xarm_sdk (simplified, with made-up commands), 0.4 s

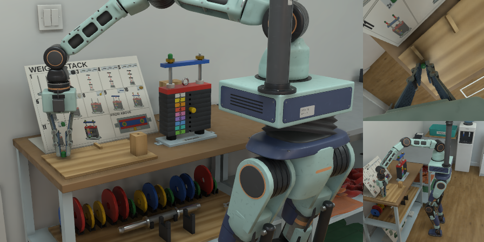R 478 458 32, 1 0 -100, -43 -90 -1, 15. Base. Camera -844 932 502, 79 -55 -27, -57 -82 0
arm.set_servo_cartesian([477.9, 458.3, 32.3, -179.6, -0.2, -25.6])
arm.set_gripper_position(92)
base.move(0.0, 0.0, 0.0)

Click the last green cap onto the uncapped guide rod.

arm.set_servo_cartesian([486.9, 397.8, 91.5, -180.1, -0.3, -24.6])
arm.set_gripper_position(1)
base.move(0.0, -0.1, 0.0)
